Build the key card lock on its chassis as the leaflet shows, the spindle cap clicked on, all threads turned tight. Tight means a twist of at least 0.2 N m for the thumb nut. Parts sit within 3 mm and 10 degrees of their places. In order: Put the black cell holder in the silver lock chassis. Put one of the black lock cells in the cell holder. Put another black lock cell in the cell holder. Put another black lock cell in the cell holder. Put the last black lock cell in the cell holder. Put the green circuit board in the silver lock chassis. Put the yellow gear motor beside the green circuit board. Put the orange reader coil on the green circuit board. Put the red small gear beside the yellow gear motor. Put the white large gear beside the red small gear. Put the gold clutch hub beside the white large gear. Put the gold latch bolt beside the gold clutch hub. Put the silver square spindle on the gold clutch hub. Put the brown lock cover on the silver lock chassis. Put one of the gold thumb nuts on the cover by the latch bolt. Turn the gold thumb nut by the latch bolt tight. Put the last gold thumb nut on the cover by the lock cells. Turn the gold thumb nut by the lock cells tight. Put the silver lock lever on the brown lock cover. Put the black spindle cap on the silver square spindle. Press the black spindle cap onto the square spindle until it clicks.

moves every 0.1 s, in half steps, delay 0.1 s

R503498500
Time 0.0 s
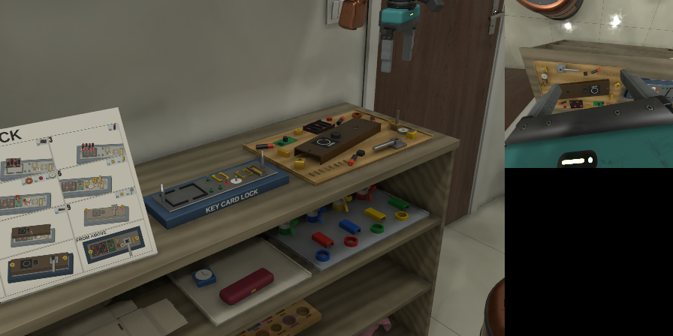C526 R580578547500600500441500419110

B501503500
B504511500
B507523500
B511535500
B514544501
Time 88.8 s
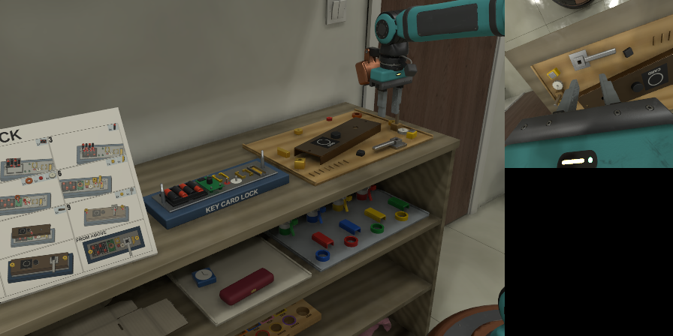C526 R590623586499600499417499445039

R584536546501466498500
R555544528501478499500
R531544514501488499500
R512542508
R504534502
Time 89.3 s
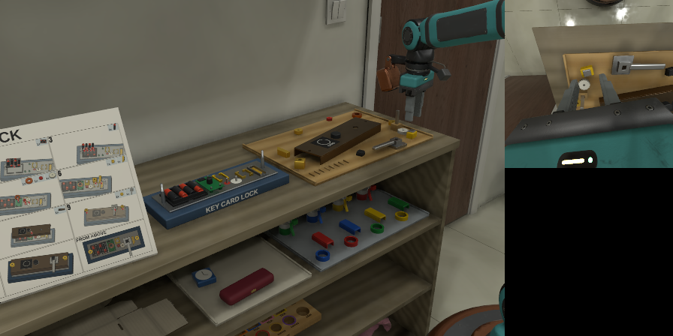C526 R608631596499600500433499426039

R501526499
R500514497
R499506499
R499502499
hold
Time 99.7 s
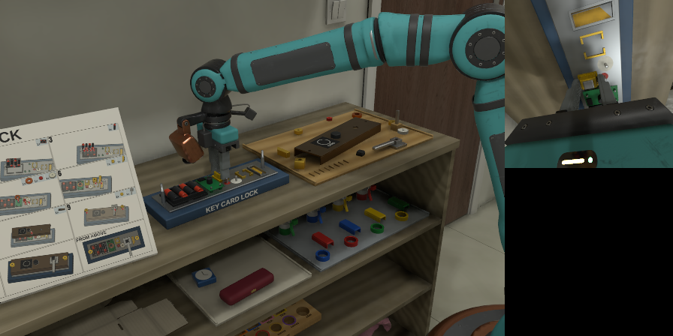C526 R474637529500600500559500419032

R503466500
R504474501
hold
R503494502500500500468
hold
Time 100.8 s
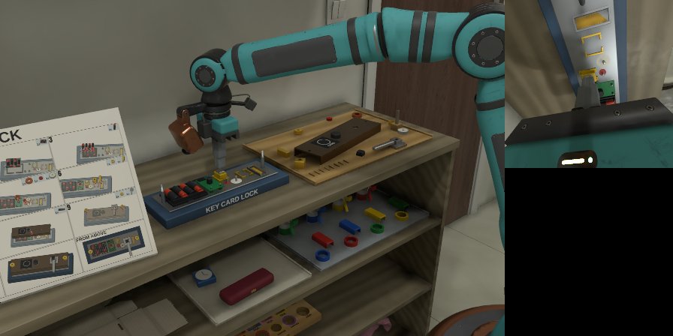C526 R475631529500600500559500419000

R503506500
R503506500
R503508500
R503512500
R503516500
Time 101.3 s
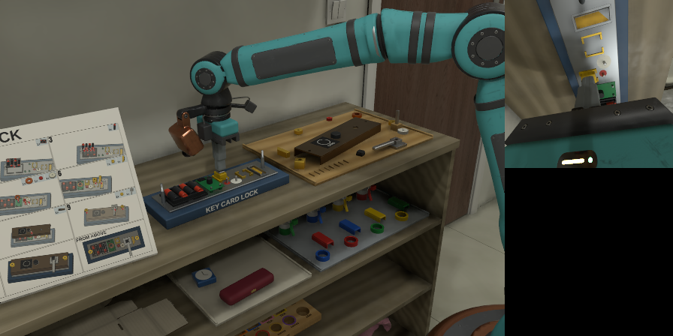C526 R475633529500600500559500419000

R503522500
R503526500
hold
R503520500
R503506500
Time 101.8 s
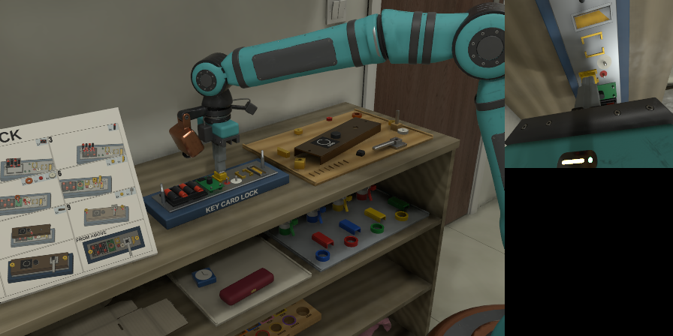C526 R475634529499600501559501419000

R503500500
hold
hold
R503488500
R504476501
R511454508500502500500
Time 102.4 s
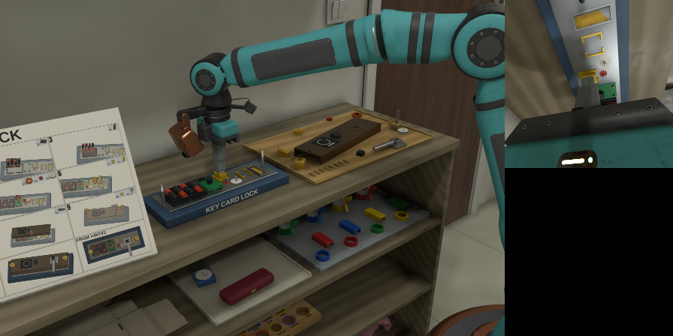C526 R475633529500600500559500419000

R520442520500504500540
R540448544500508500540
R560466565500512500540
R582482589500518500500
R597490603500520500500
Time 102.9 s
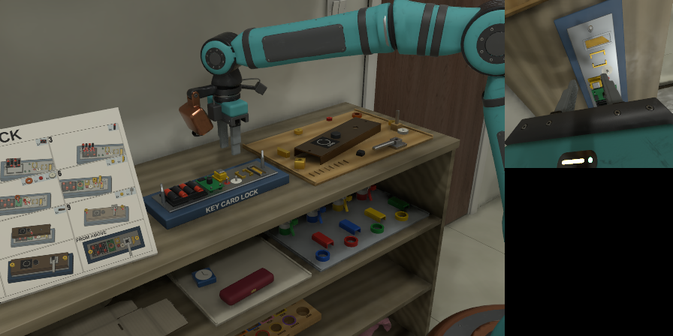C526 R482624538500600500554500416044

R605496612500522500500
R606498616500524500500
R606498617500524500500
R607498615500524500500
R607498616503522499500
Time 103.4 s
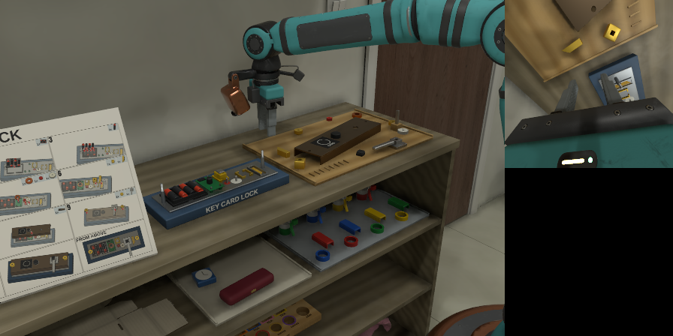C526 R506623564500600499538499407044

R607498617503522499500
R606498615503522499500
R606498616501524498500
R606498615502524499500
R605498616502524500500
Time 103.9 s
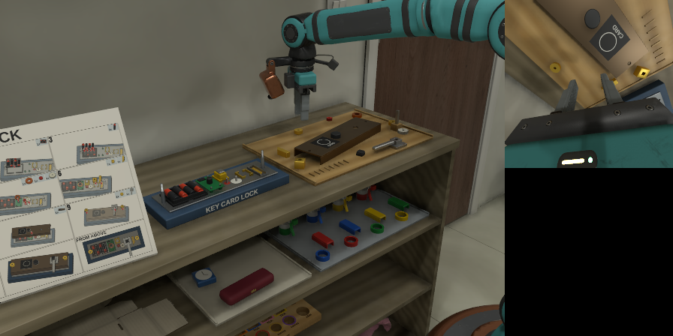C526 R531623591500600499520499402044

R605498615502522500500
R606498615500522498500
R606498616500522498500
R605500616502524498500
R604502614502524498500
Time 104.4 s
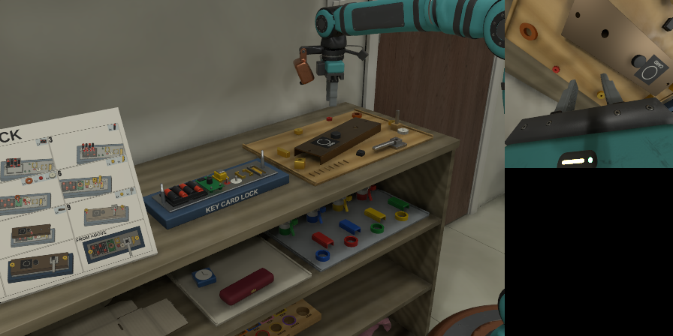C526 R555623618500600499502499400044

R600508608502522498500
R588522597502518500500
R572534579502516500500
R550544553
R530546532502506498500
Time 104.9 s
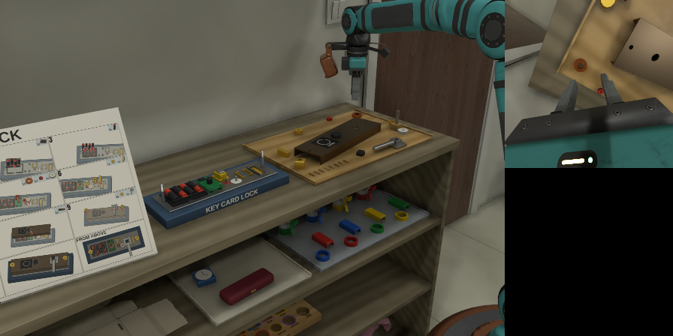C526 R575628640499600499486499401044

R512546514
R505540503
R502530498
R501520496
R500510498
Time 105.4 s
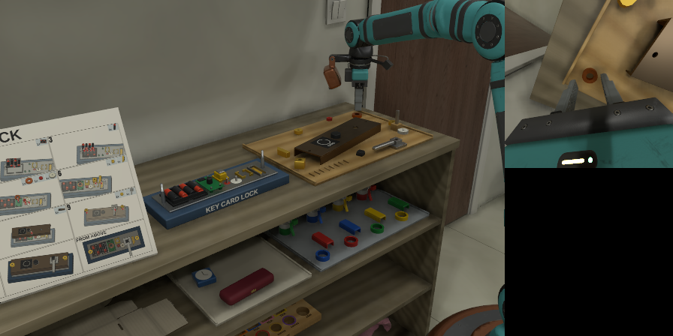C526 R578638643500600500485500401044

R500504498
hold
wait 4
R499496496
hold
hold
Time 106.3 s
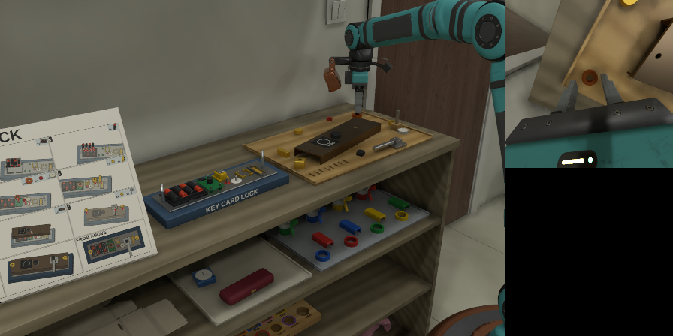C526 R578639643500600500485500401044

R499498496
hold
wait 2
R500502498
R500508498
R499514496
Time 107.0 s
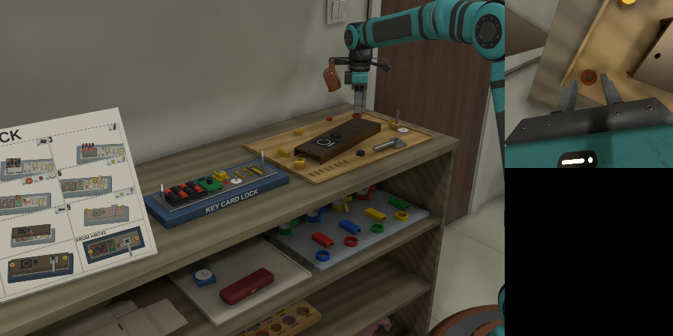C526 R577639643500600500485500401044

R499516496
R500516498
R500514498500502500497
R502508498
hold
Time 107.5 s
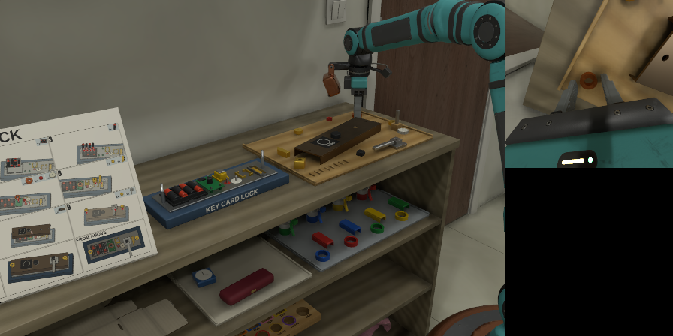C526 R577644643500600500484500401044

R502498498500500500480
hold
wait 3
R500496498
R500490498
R499478496
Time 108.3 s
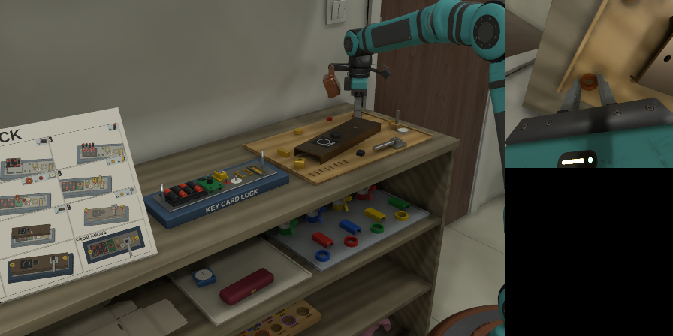C526 R577644643500600500484500401031

R494454489
R484432478500502500500
R462420455500508500500
R442420433500512500500
R420436407500516500500
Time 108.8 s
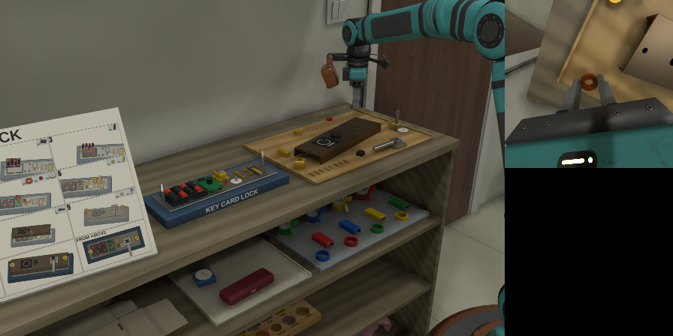C526 R575634640500600500482500402031

R409454392500518500500
R399474384500522502500
R398486382501522502500
R397496381501522502500
R398498381498520501500
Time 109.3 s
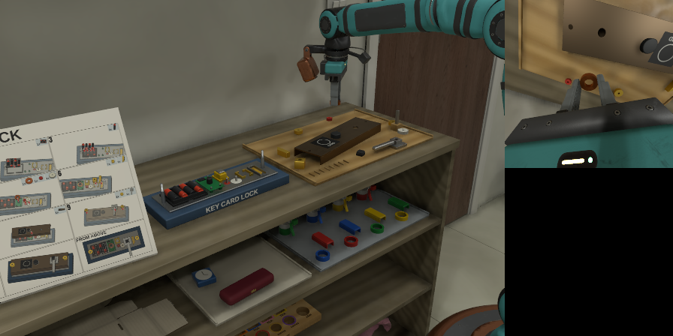C526 R554624616501600500467501405031

R397498381498520501500
R398498380498522501500
R397498380501522502500
R398498381501522502500
R396498381499520503500
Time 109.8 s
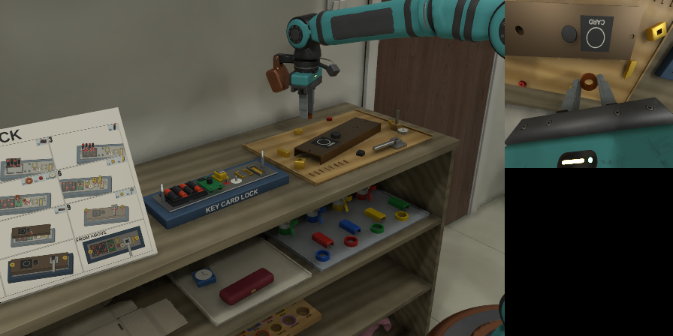C526 R530624589501600500452501412031

R397498382498520501500
R397498381498522501500
R397498382498522501500
R397500382498522501500
R396500383498520501500
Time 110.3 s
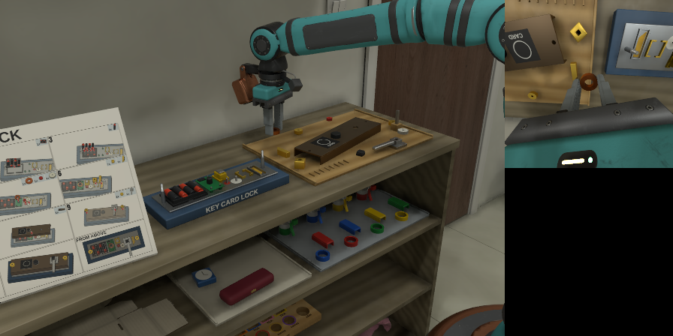C526 R506624561501600500438501422031

R397498383498522501500
R398498382499522501500
R399502386499520501500
R406504392499518501500
R421512411499516501500
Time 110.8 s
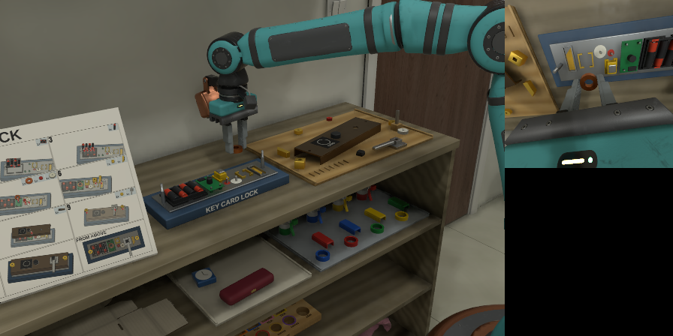C526 R482624534501600500425501434031

R440518431499514502500
R462522457
R483524477500504500500
R494522491
R500522497
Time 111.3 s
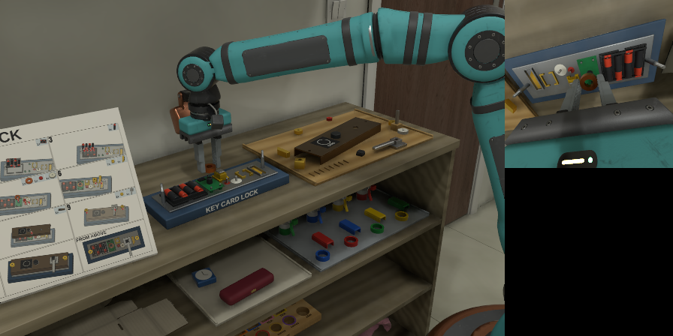C526 R469629520500600500420500441031

R502516501
R503510502
R503504502
R502502501
hold
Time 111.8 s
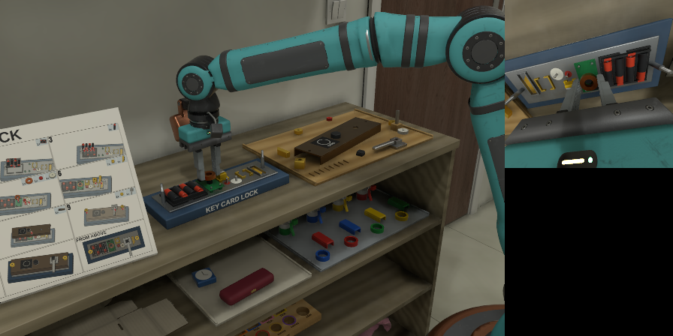C526 R469633519501600500419500441031

hold
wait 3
R504496501
R505496504
hold
R503498502
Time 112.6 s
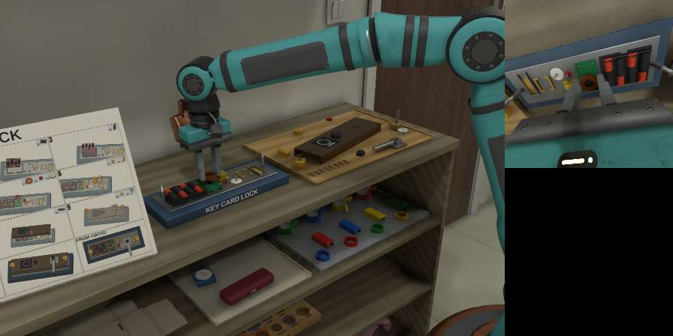C526 R469633520500600500419500441031

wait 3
R503498500
R503502500
R503504500
R503504500
R503502500
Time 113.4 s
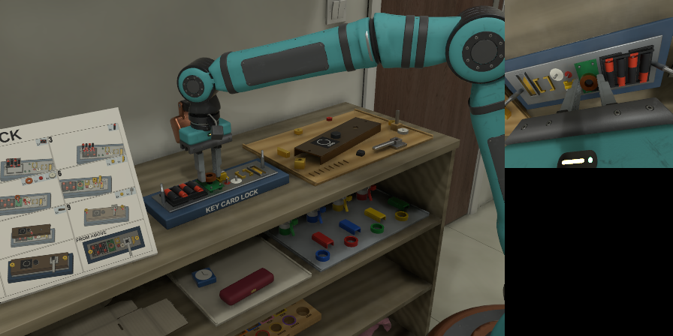C526 R469634520501600500419500441031

R503504500
R502506501
R502508501
R502506501
R503504500
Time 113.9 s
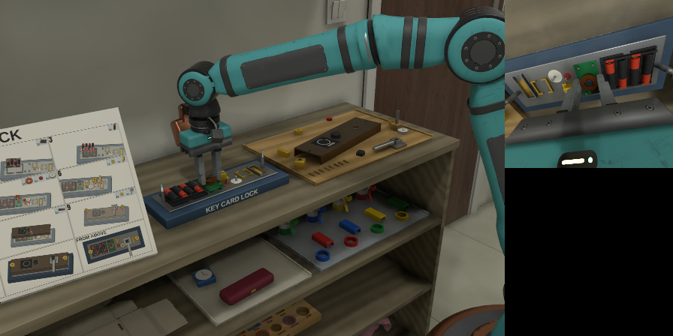C526 R469636520501600500419501441031

R503502500
hold
hold
R503500500500500500510
R503500500500500500507
hold
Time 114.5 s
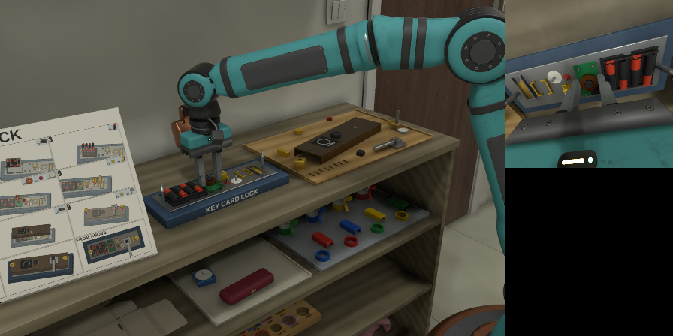C526 R469637520500600500419500441041

hold
R503492502
R502480501
R502462501
R504442501
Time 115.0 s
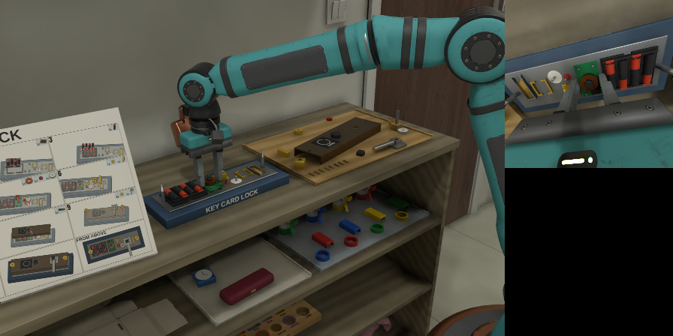C526 R469636520501600500419500441038

R510436510500504500500
R519444521500508500500
R535464547500514500491
R556482573500520500500
R575492600499528502500
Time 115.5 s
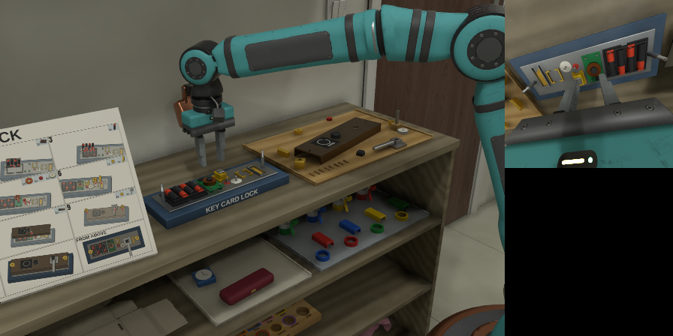C526 R471625523501600500417501444032

R588496616500532500500
R593498625500536500500
R595498626500536500500
R595498626502536501500
R596498626503536499500
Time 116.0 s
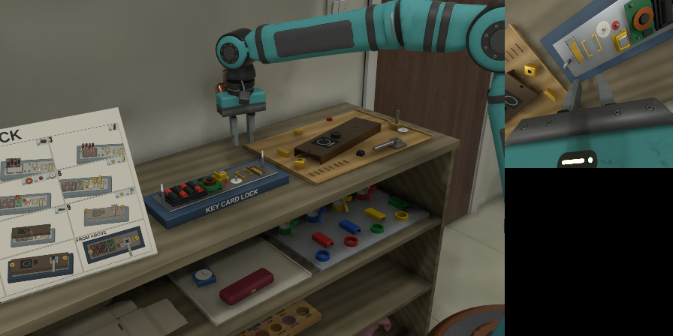C526 R490624549500600499405499467029

R597498627502536499500
R595496627500536498500
R595496629502536500500
R594498628502536500500
R595498628502536498500
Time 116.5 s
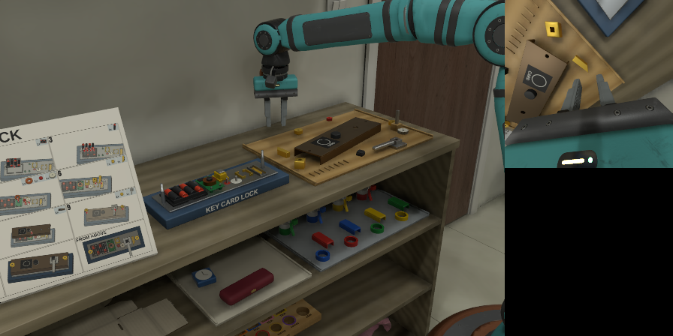C526 R512624579500600499400500496029

R594498628502536498500
R594498627502536498500
R596498626502536500500
R594500626502536500500
R592502625502536500500
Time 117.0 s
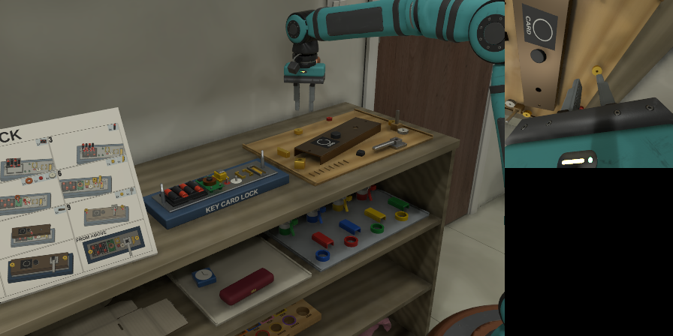C526 R534624608500600499403500525029

R585512616501534497500
R575526600501530497500
R556536576502522499500
R535544547502514499500
R520544523
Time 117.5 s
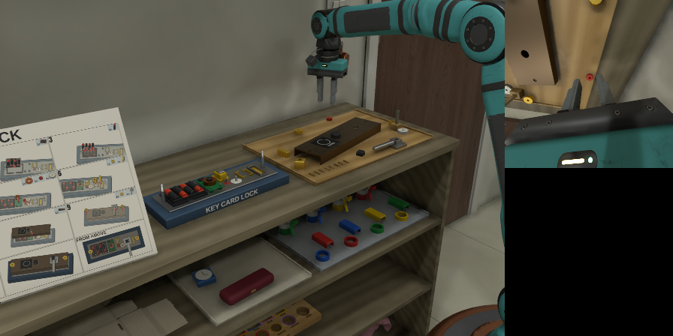C526 R552629634500600499412500548029

R508542509
R503532501500502500500
R499522498
R501514497
R501508497
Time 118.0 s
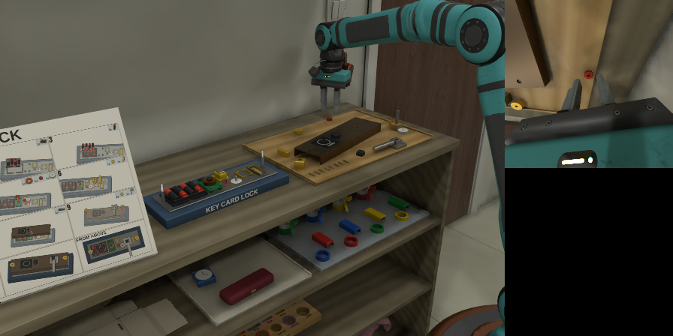C526 R555638637500600500414500552029

hold
hold
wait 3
R499498494
hold
hold
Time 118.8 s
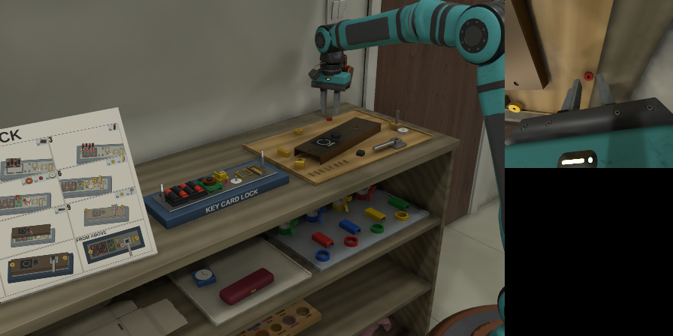C526 R555639637500600500414500552029

hold
R499502498
R498508497
R500514496
R501516497
R501516497
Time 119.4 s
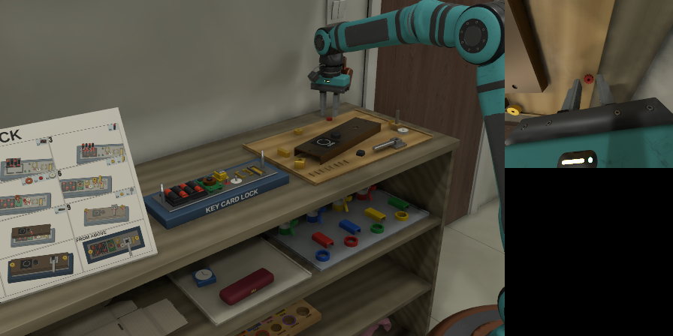C526 R554641636500600500414500551029

R501514497500500500497
hold
R501502497500500500482
hold
hold
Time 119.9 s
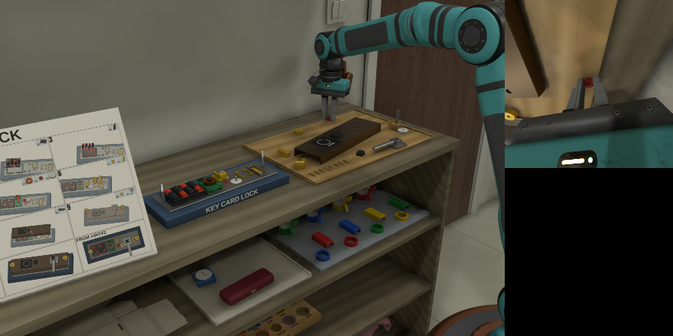C526 R554644636500600499414500551016

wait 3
R501496497
R501490497
R498480497
R494456490502496499500
R487434478500492500500
R471418452500486500500
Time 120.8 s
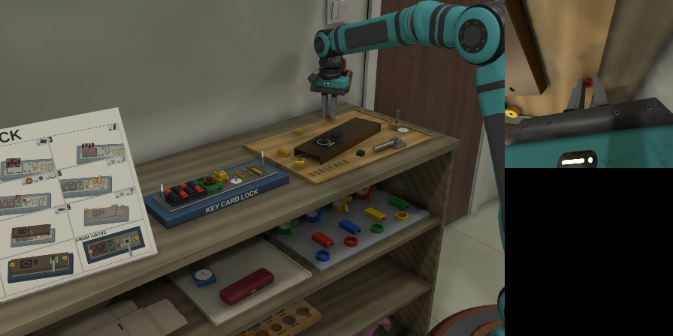C526 R554641636500600499414500551016

R454416427500480500500
R434430399500472500500
R424446384500466500500
R418468372500464500500
R417484369498462501500
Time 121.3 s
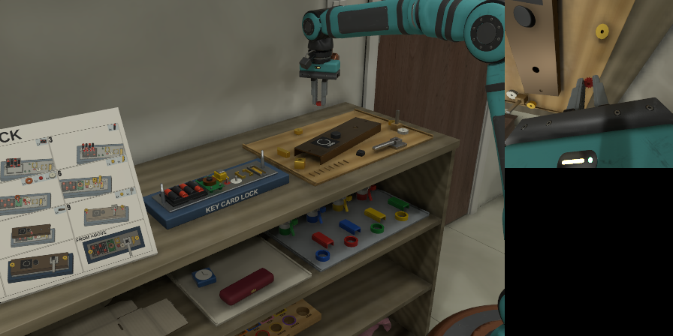C526 R542625619501600500406500535016

R416494369499462502500
R415498370499462502500
R415498371500462502500
R415498369500462500500
R415498368498462500500
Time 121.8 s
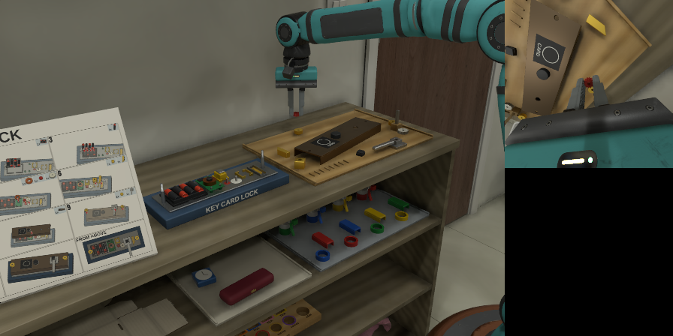C526 R523623589500600500400500505016

R416500369498462500500
R415500369498462502500
R415498369500464502500
R416498371500464502500
R416498371498462501500
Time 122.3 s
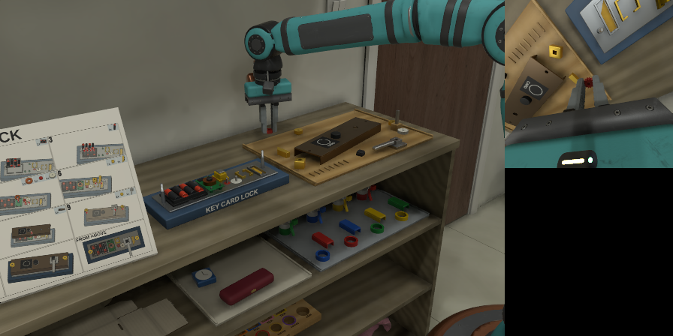C526 R503623559501600500403501475016

R417502374497462501500
R419506378497464501500
R429516392499470502500
R443522412499474502500
R462528442499482502500
